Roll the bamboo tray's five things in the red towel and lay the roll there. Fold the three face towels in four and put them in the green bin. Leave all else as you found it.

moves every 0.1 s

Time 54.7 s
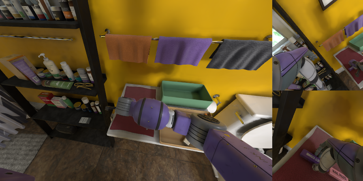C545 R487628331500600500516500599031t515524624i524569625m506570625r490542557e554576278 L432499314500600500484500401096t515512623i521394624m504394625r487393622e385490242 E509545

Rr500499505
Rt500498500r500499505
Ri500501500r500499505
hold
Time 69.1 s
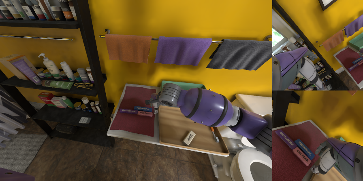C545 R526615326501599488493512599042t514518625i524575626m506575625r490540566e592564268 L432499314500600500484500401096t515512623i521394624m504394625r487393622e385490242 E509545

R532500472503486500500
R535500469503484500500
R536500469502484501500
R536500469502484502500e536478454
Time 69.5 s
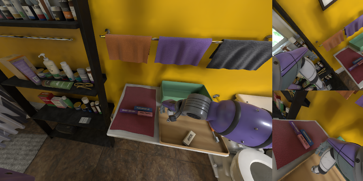C545 R543614308502600494470507595042t514518625i524575626m506576625r490540566e609559247 L432499311500600500483500401096t515512623i521394624m504394625r487393622e385489239 E509545

R536501469503485502500e531475453
R536501470503485501500
R535501470502485501500
R533503473502486502500
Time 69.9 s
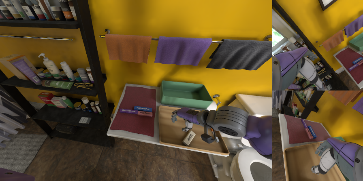C545 R556615300501600499449502586042t514518625i524575626m506576625r490540566e620549231 L432499314500600500484500401096t515512623i521394624m504394625r487393622e385490242 E509545

R529505477501488502500
R525507481500489501500
R521509485500491500500
R517510489500493500500
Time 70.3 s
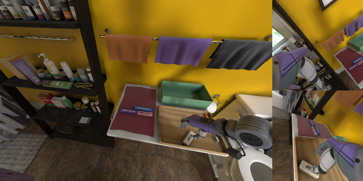C545 R566618292500600500437500578042t514518625i524575626m506576625r490540566e623542219 L432499314500600500484500401096t515512623i521394624m504394625r487393622e385490242 E509545

R513509492500495500500
R508506495500497500500
R505504497500498500500
R503502499
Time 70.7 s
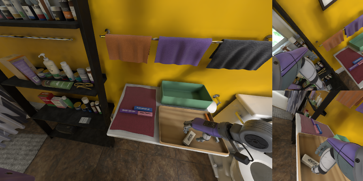C545 R570620290500600500433500575042t514518625i524575626m506576625r490540566e623541217 L432499314500600500484500401096t515512623i521394624m504394625r487393622e385490242 E509545

hold
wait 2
R500501500
R500503499
R500505499
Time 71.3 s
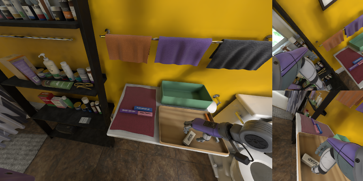C545 R570621290500600500434500575042t514518625i524575626m506576625r490540566e623541217 L432499314500600500484500401096t515512623i521394624m504394625r487393622e385490242 E509545

R500507499
R500509499
R500511499
R500510499
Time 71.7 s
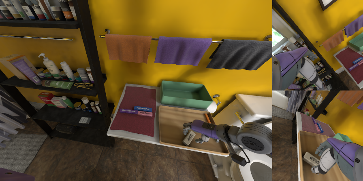C545 R570624290500600500434500575042t514518625i524575626m506576625r490540566e623542217 L432499314500600500484500401096t515512623i521394624m504394625r487393622e385490242 E509545

R500509500
R500506500
R500504500
hold
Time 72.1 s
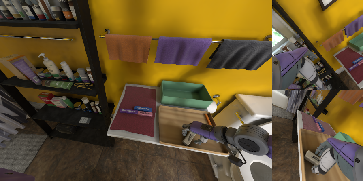C545 R570627290500600500434500575042t514518625i524575626m506576625r490540566e623544218 L432499314500600500484500401096t515512623i521394624m504394625r487393622e385490242 E509545

hold
hold
Rt501507500i500494500m500495500
hold
Ri500494500m500495500
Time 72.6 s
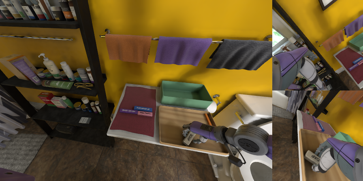C545 R570627290500600500434500575032t515524625i524570626m506571625r490540566e623544218 L432499314500600500484500401096t515512623i521394624m504394625r487393622e385490242 E509545

Rt500505500i500494500m500495500
Rt500504500i500494500m500495500
Rt500504500i500494500m500495500
Rt500500499i500499500m500495500
Rt500504499i499496499m500499499
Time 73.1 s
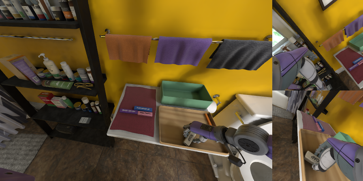C545 R570627290500600500434500575026t515525625i524566626m506566626r490540566e623544218 L432499314500600500484500401096t515512623i521394624m504394625r487393622e385490242 E509545

Rt500510497i499495498m500498498r500500498
Rt501515497i499493498m500497498r500500497
Rm500496499
Rr500500497
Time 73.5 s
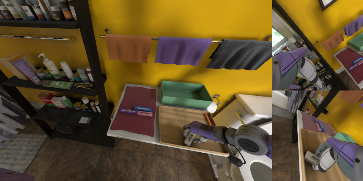C545 R570627290500600500434500575024t515527624i524565626m507566625r490540563e623544218 L432499314500600500484500401096t515512623i521394624m504394625r487393622e385490242 E509545

Rt502512497m499495498r500500497
hold
Rr500500497
R500499500
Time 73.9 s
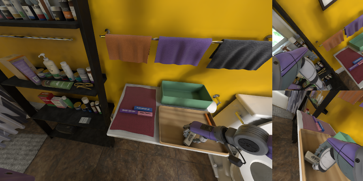C545 R570627290500600500434500575024t515527624i524565626m506566625r490540560e623544218 L432499314500600500484500401096t515512623i521394624m504394625r487393622e385490242 E509545

R500497500
R500493500r500501498
R499489500
R496486502500502500500
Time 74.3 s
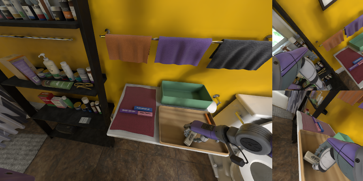C545 R570625290500600500434500575024t515527624i524565626m506566625r490541557e623543217 L432499314500600500484500401096t515512623i521394624m504394625r487393622e385490242 E509545

R492484505499503500500i499492498r500501499
R485485510499505499500
R477487515499508499500
R470490519498510499500
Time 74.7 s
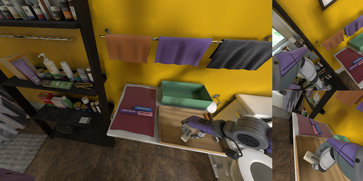C545 R565618289501600499440501580024t515527624i524565626m506566625r490542557e622543216 L432499311500600500483500401096t515512623i521394624m504394625r487393622e385489239 E509545

R464493522498511498500e490519538
R461494524498512498500e486521544
R459494526498513499500
R459495526498513499500
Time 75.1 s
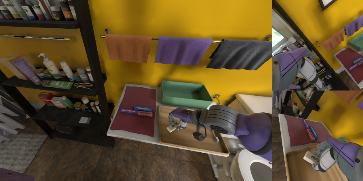C545 R548616303502600495454506589024t515527624i524565626m506566625r490542557e617553238 L432499314500600500484500401096t515512623i521394624m504394625r487393622e385490242 E509545

R459495525498513499500
R459495525497513499500
R460495525497513499500e463513545
R459496525497512499500e460510543
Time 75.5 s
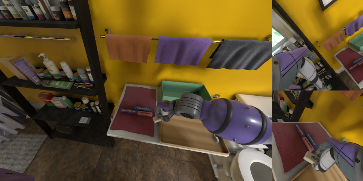C545 R531614314502599490472510595024t515527624i524565626m506566625r490542557e603561258 L432499314500600500484500401096t515512623i521394624m504394625r487393622e385490242 E509545

R460497524498511499500e458509539
R461500523497511499500e457509535
R462501522497510499500e457506530
R463503522497509499500e456505526
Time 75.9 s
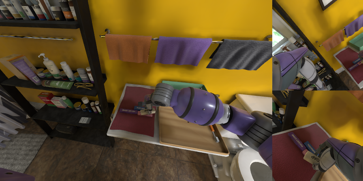C545 R515614324502599485487515598024t515527624i524565626m506566625r490542557e585564273 L432499314500600500484500401096t515512623i521394624m504394625r487393622e385490242 E509545

R463503522497509500500e455503523
R463504522497510500500e455502520
R464504521498509500500e454500517
R464505521497509500500e454499514
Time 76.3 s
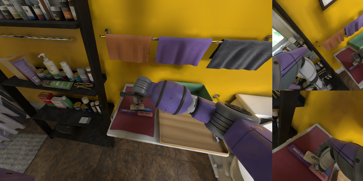C545 R499616333500598480501520598024t515527624i524565626m506566625r490542557e566565282 L432499314500600500484500401096t515512623i521394624m504394625r487393622e385490242 E509545

R467505520497508500500e455497511
R472508516498507500500e462498507
R479509512500505500500e471497504
R486511508500504501500e481496503
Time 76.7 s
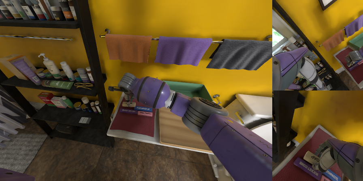C545 R488618339498597476510524596024t515527624i524565626m506566625r490542557e549564285 L432499314500600500484500401096t515512623i521394624m504394625r487393622e385490242 E509545

R492510504e490496502
R497510502e496497502
R498506501e498497502
R500503501e499497502
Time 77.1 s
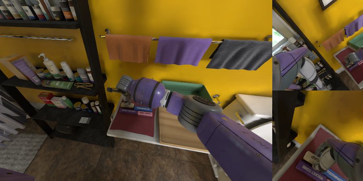C545 R485623341497597476513524596024t515527624i524565626m506566625r490542557e546563286 L432500314500600500484500401096t515512623i521394624m504394625r487393622e385490242 E509545

hold
hold
hold
hold
R500501499
